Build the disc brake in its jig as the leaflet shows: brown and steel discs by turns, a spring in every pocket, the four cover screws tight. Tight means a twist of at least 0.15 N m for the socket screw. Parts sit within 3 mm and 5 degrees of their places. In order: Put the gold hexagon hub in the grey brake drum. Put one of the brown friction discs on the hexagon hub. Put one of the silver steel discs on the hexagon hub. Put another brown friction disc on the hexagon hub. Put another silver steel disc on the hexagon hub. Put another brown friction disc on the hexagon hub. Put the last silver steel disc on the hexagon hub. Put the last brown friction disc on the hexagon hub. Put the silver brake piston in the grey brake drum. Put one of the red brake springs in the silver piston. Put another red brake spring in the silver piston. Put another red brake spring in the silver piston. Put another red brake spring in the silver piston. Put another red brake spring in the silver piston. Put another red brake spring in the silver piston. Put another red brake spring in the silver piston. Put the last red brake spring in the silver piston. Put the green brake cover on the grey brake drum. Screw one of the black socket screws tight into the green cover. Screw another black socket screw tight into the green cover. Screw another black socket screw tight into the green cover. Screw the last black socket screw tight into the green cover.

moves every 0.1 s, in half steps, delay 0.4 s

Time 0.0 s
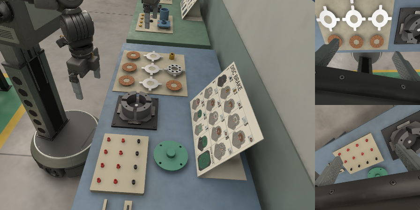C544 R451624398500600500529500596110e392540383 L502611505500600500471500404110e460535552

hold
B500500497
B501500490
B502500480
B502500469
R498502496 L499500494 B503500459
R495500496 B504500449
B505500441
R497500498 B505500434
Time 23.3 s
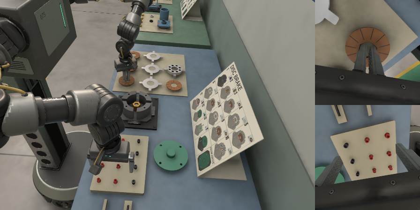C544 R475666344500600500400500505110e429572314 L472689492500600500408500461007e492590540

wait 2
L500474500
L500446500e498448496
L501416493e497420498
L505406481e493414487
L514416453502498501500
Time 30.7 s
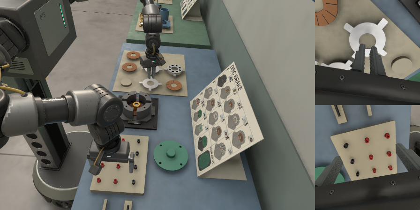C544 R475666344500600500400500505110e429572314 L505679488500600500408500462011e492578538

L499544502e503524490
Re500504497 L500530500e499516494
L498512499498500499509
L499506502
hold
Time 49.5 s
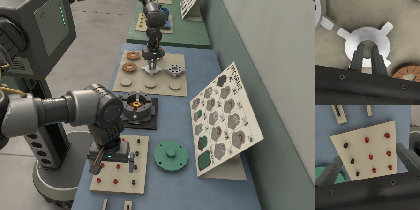C544 R475666344500600500400500505110e429573313 L507689523500600500408500462017e484586568

L499410489e494438501
L492400474
L487416442
L481448410
L479476390
L477492383e533492399
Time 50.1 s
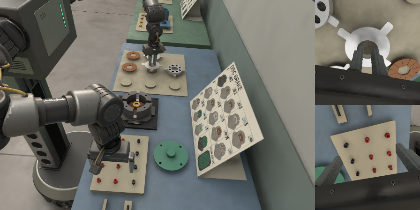C544 R475666344500600500400500505110e429573313 L507680522500600499408500462017e483580569

L475498382
L475498382
L474498384500500500500
L474500384
L474500384e506502388
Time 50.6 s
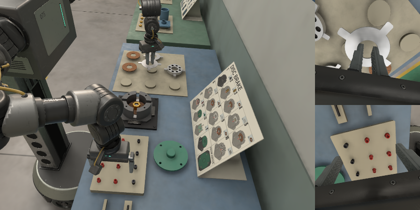C544 R475666344500600500400500505110e429573313 L502667501500600500408500462017e488572554

L475500385e498500388
L477498383
L475498382
L475498385
L478500394
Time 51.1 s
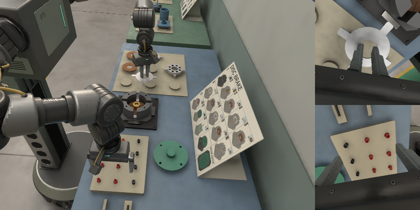C544 R475666344500600500400500505110e429573313 L496667471500600500408500462017e492574526

L482514423
L488526453
L496524482
L501512496
L500504500
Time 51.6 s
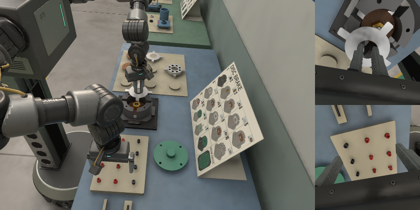C544 R475666344500600500400500505110e429573313 L490667442500600500408500462017e488575499

hold
hold
hold
hold
hold
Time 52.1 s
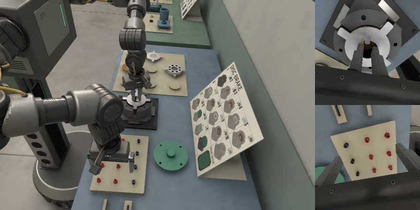C544 R475666344500600500400500505110e429573313 L489672436500600500408500462017e487579492

hold
L500498503
hold
hold
hold
